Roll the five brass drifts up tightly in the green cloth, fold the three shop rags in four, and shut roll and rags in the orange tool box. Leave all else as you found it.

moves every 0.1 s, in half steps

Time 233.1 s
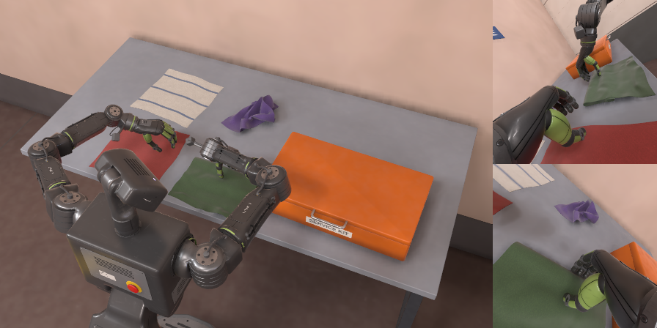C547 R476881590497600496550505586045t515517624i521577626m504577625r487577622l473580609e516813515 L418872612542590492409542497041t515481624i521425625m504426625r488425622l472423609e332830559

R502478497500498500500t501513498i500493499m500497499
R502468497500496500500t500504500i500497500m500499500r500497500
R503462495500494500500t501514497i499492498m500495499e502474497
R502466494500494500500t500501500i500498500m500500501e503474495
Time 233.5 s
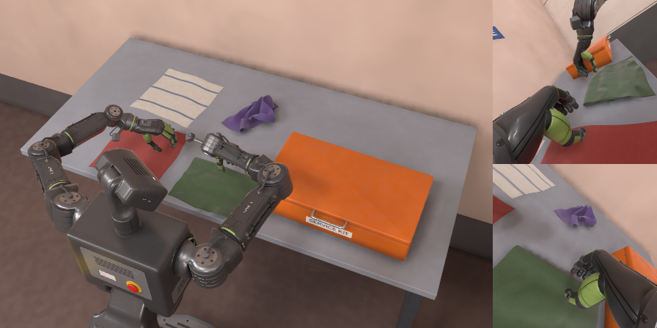C547 R477874590497600496547505588029t516528623i521570624m504573624r487574622l473576609e517809514 L418872612542590492409542497041t515481624i521425625m504426625r488425622l472423609e332830559

R502474494500494500500t499495501i500502501m500499501e507488493
R502484490501492498500i500504501e511496491
R503488485503492500500
R503490482502490501500i500501500
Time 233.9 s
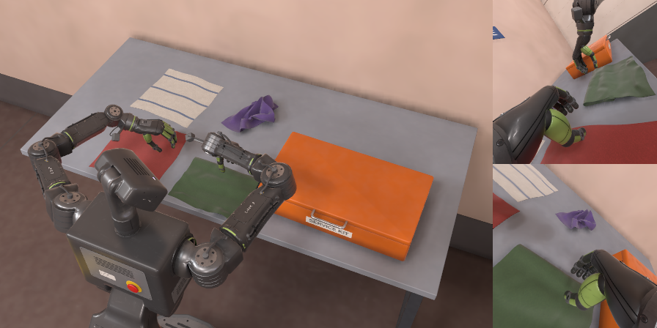C547 R477871588498600496542504591038t515521624i521573625m504574626r487574622l473576609e519807512 L418872612542590492409542497041t515481624i521425625m504426625r488425622l472423609e332830559

R502490480502490501500
R503490475503492500500
R502490470503492500500
R504492463502492501500
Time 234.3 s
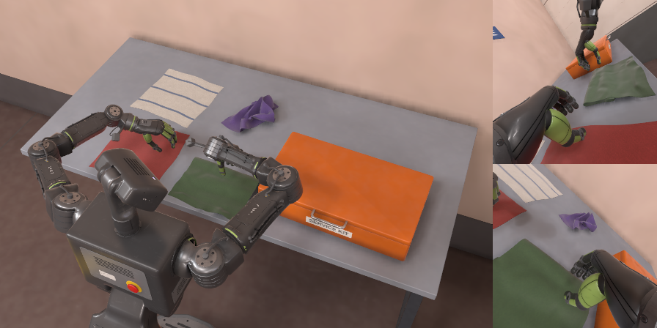C547 R477869582498600498536503593038t515520624i521573626m504574626r487574622l473576609e524806509 L418872612542590492409542497041t515481624i521425625m504426625r488425622l472423609e332830559

R503494461502490501500
R504494459503490500500
R505494455501492498500e522490476
R504496449500492500500e524490473
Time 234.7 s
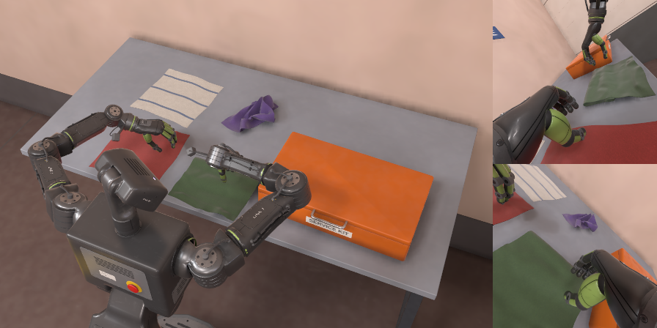C547 R478868573499600499530501595038t515520624i521573626m504574626r487574622l473576609e529805503 L418872612542590492409542497041t515481624i521425625m504426625r488425622l472423609e332830559

R502496448502490501500
R503498453502492501500
R503498458500494500500
R503498465500494500500
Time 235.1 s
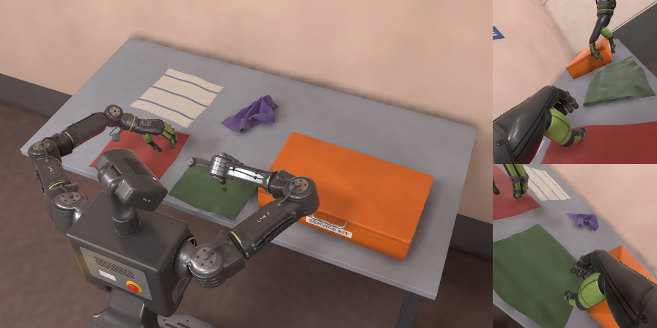C547 R478868564498600500524500597038t515520624i521573626m504574626r487574622l473576609e534804497 L418872612542590492409542497041t515481624i521425625m504426625r488425622l472423609e332830559

R503498475
R502500487500498500500
R502500494
hold
hold
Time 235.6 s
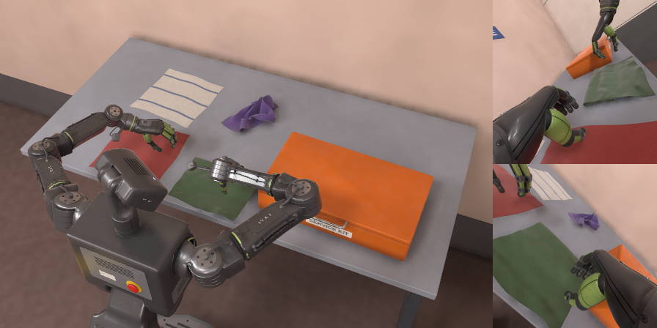C547 R478868562498600500523500597038t515520624i521573626m504574626r487574622l473576609e536804495 L418872612542590492409542497041t515481624i521425625m504426625r488425622l472423609e332830559

R501498496t500502500i500499500m500499500r500499500l500499500 L502496487500494503500t500499500r500502500l500502500
R500500493t500501500 L502494472500488507500t501492499i500503500m500502500
R498500489 L504492456499482512500t500498500
R498504486500498500500 L509492445497476515500t501491499i500504500m500503500
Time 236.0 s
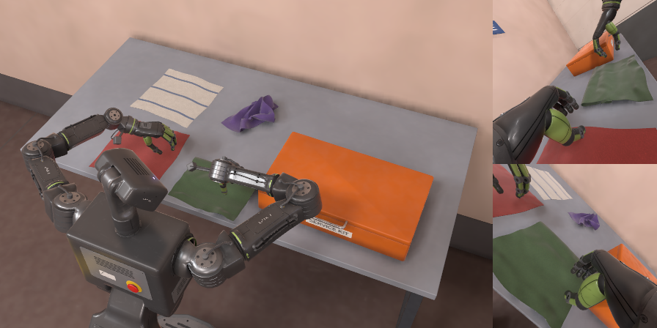C547 R478869561498600500523500597036t515521624i521572626m504573626r487573622l473575609e536805495 L419872607538592495408538489034t515477624i521427625m504427625r488427622l472425609e327827557

R499506487 L513492443497474515500t500502500i500501500m500501500
R499506487500498500500 L514492446497474515500i500499500
R498506489500498500500 L515494447497472515500i500499500
R496508488500498500500 L518496447495472514500e497458500
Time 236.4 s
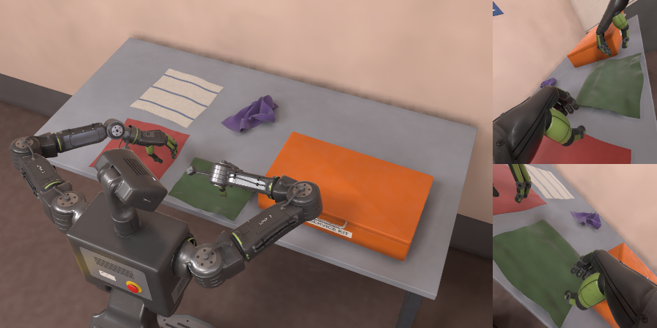C547 R478870558498600500521500598036t515521624i521572626m504573626r487573622l473575609e537806494 L421871596528596500408526470035t515478624i521428625m504428625r488427622l472425609e321819553

R498510486 L520496448495474514500
R499510487500498500500 L520496451496474517500
R499510487 L522498455496472517500
R498510486 L523498457495472514500
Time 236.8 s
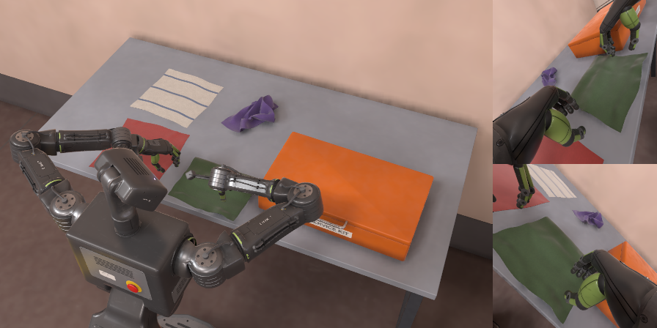C547 R477873556498600500520501598036t515521624i521572626m504573626r487573622l473575609e537807494 L425871586517599501414515452035t515479624i521428625m504428625r488427622l472425609e323814555

R498512486 L524504458496474512500
R498514486 L526512460496474509500e540502526
R498516486e501506498 L529520459496474509500e550502533
R498516486e503502500 L529524462496476509500
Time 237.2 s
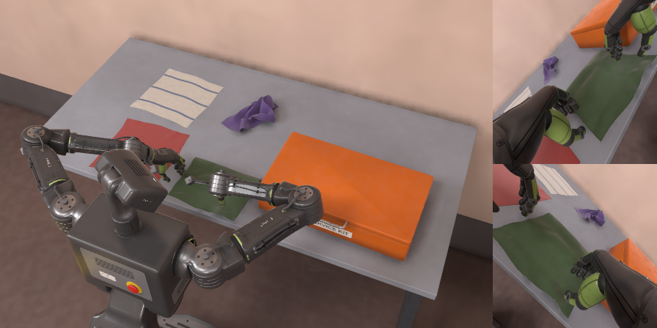C547 R477877553499600499520501598036t515521624i521572626m504573626r487573622l473575609e538809493 L430874577509600500424507435035t515479624i521428625m504428625r488427622l472425609e332814561

R497512490 L529522466497478508500
R498516489 L525524471497482508500
R499510492 L518518478498486506500
R499506494 L513510485498490503500
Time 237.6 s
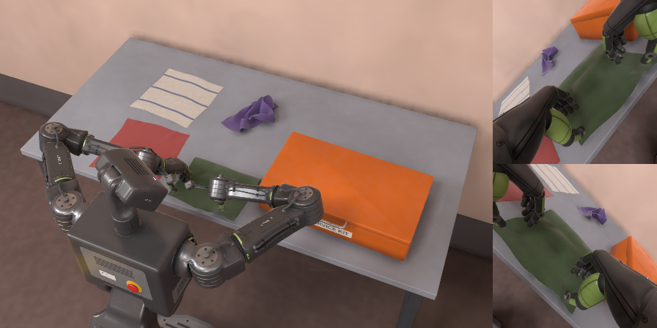C547 R476880552499600500520501598036t515521624i521572626m504573626r487573622l473575609e538810494 L435879571504600499434502425035t515479624i521428625m504428625r488427622l472425609e342816566

L507504490
hold
hold
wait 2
L498500499
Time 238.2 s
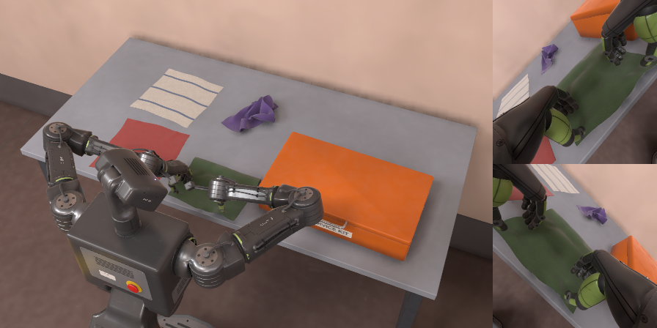C547 R476880551499600500520501598036t515521624i521572626m504573626r487573622l473575609e538811494 L436880570503600498435501424035t515479624i521428625m504428625r488427622l472425609e344817567

hold
hold
R500498497
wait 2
R500500497 L500500500
R500504497 L500504500
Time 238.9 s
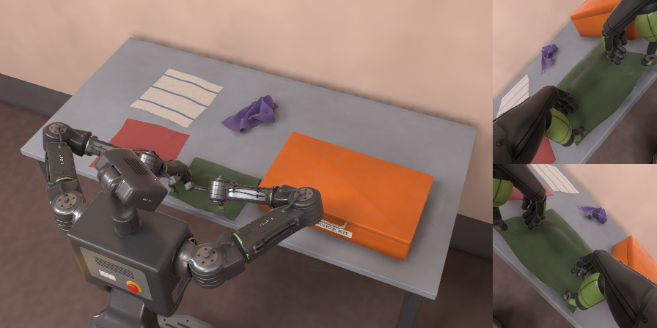C547 R476880551499600500520501598036t515521624i521572626m504573626r487573622l473575609e538811494 L436880571503600498435501424035t515479624i521428625m504428625r488427622l472425609e344817567

R500510497 L500508500
R500512500 L500510500
R500512500 L501512498
R500512497 L501512498
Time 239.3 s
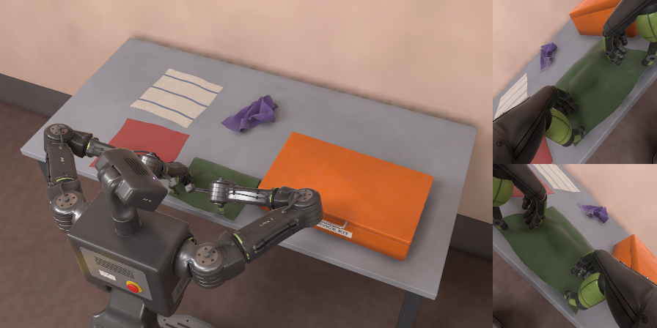C547 R476883551499600500520501598036t515521624i521572626m504573626r487573622l473575609e538813494 L436883571503600498435501424035t515479624i521428625m504428625r488427622l472425609e344819567

R500514497 L500512500
R500512497 L500512500
R501510498 L500510500
R501510498 L501508498
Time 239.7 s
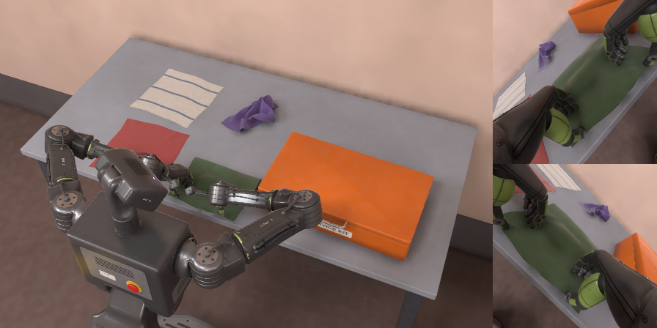C547 R476886551499600500520501598036t515521624i521572626m504573626r487573622l473575609e537815494 L436886571503600498435501424035t515479624i521428625m504428625r488427622l472425609e345820567

R500506497 L501506498
R498504499 L498506499
L498506499
Lt500500501m500499501
Rt501500500
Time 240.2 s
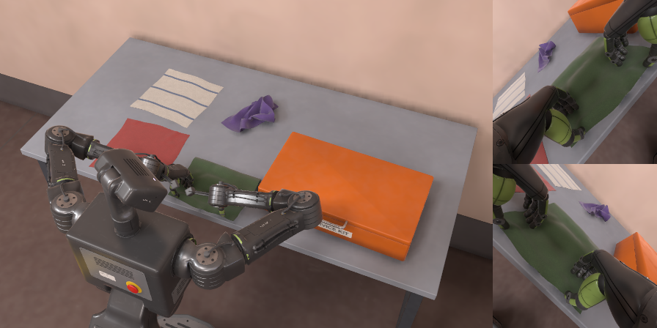C547 R476887551499600500520500598036t514521624i521572626m504572625r487573622l473575609e537815494 L437886571504600498435501424036t515479624i521428625m504428625r488427622l472425609e345821567

hold
Rt501505500i500494500m500495500r500495500l500495500 Lt500495500i500504500m500504500r500505500l500506500
R500504500 L500506500m500505500
R500504503i500494500m500495500r500495500l500495500 L503506502t500494500i500504500m500505500r500505500l500506500
R502504504t500504500i500494500m500495500r500495500l500495500 L504506505t500495500i500504500m500505500r500505500l500505500
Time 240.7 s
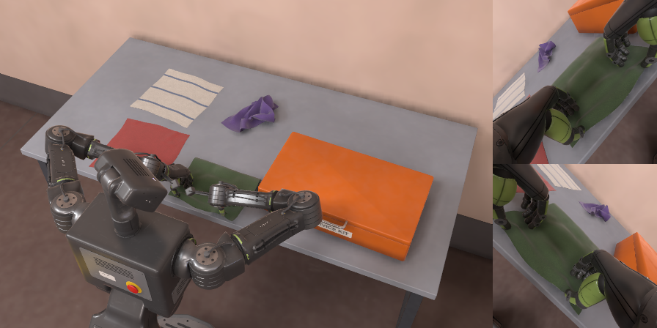C547 R476887552499600500520500598028t515524624i521567626m504567625r487568622l473570609e537815495 L437886572503600498435501424029t515476625i521432625m504433625r488432622l472431609e345821567

R501504506t500504500i500494500m500495500r500495500l500495500 L502506504t500495500i500504500m500505500r500505500l500505500
R501504506t500505500i500494500m500495500r500495500l500495500 L502506504t500494500i500505500m500505500r500505500l501505500
R502504504t500505500i500493500m500495500r500495500l500495500 L504506505t500494500i500505500m500505500r500505500l501505500
R502504504t500505500i500493500m500495500r500495500l500495500 L504506505t500494500i500505500m500505500r500505500l500505500
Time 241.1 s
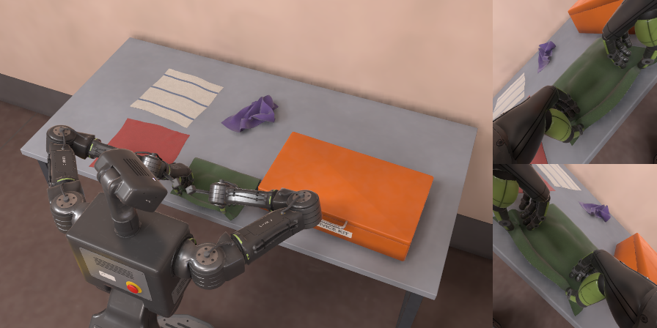C547 R476887553499600500520500598018t515528624i521560626m504561625r487562622l473564609e537815495 L438886573503600498435501424019t514472625i521437625m504439625r488438622l473437609e346821567

R502504504t500505500i500493499m500495500r500495500l500495500 L502506504t501493499i500505500m500505500r500505500l500504500
R501504506t500505500i500493499m500495500r500495500l500495500 L502508504t500493499i500505500m500505500r500505500l500504500
Rt500506500i500493499m500495500r500495500l500495500 L502508504t500494500i500505500m500505500r500505500l500504500
R502504504t500506500m500495500r500495500l500495500e500496500 L502506504t500495500i500505500m500505500r500505500l500504500
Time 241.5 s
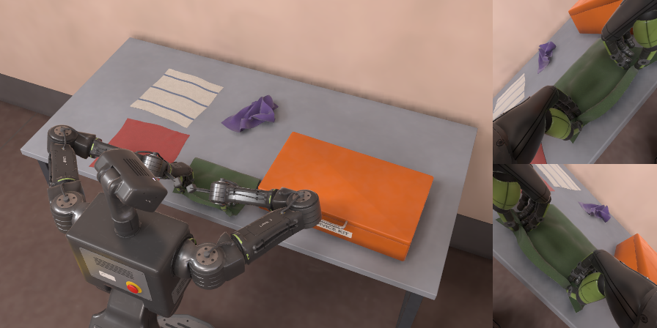C547 R477887554498600500520501598006t514532625i521552626m504555625r487556622l473558609e537815495 L439886574504600498435501424007t515466624i521443625m504445625r488444622l472442609e347821567

R501504506t501507500i500495499m500495500r500494500l500495500e502496501 L502506504t500495500i500505500m500505500r500505500l500505500
Rt500507499i500496499m500495500r500494500l500495500e498502503 Lt500499500i500506500m500505500r500506500l500505500
Rt500502499m500495500r500494500l500495500 Li500506499m500506500r500506500l500505500
Rt501509497m500498499l500496500 Lt500500499i500506498l500504500
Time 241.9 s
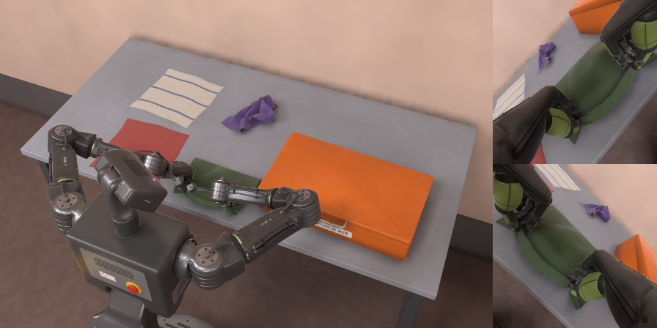C547 R477886555498600500520501598000t514535625i521549625m504550626r487549622l473552609e536815496 L439886574504600498435501424001t515466625i521449626m504450626r487451622l472448609e347821568

Rt502519494i499492497m501497498 Lt501486496i499506497m501502498
Rt503528489i498488494m501495496 Lt502476492i499509496m501504497
Rt504529488i498486494m501494496 Lt503469488i499512494m501505496
Li499514494
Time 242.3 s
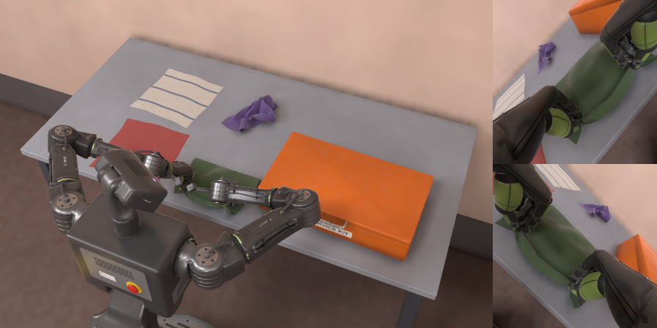C547 R477887555498600500520501598000t513539624i519550625m504550625r487547622l473549609e536815496 L439886574504600498435501424000t515463625i522449625m504450625r487453622l472451609e347821568

hold
Li496513494
hold
R501502498
R501496498502500501500 L497500500
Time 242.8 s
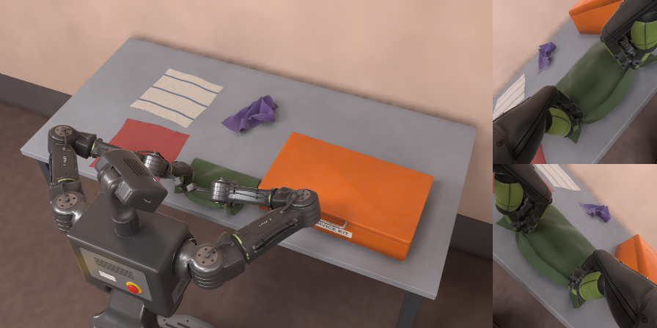C547 R477887555498600500520500598000t514539624i520550625m504550625r487547622l473549609e536815496 L439886574504600498435501424000t514462625i523449625m505450625r487453622l472451609e347821567

R502488501 L499492502
R503476502 L499478504498498499500e497480500
R502466504500500503500 L499468504497500498500e496474499
R502462504 L499464504497500498500e494482498
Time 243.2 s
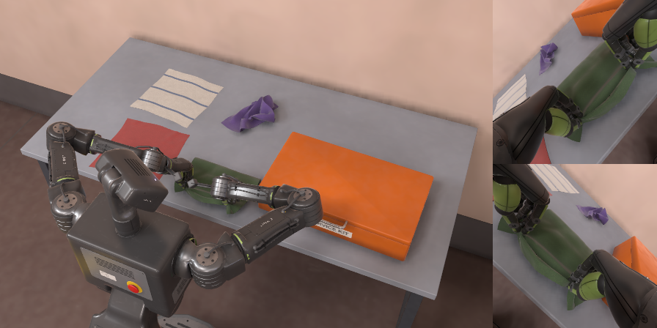C547 R477882556497600500520500598000t514539624i520550625m504550625r487547622l473549609e537813494 L439881575505600496435500424000t514462624i523449625m505450625r488453622l472451609e346818567

R505464506 L503466507e496486499
R508466510e500486497 L503468510498500499500e498484499
R508468513e500478497 L506466512
R508468513 L506468512
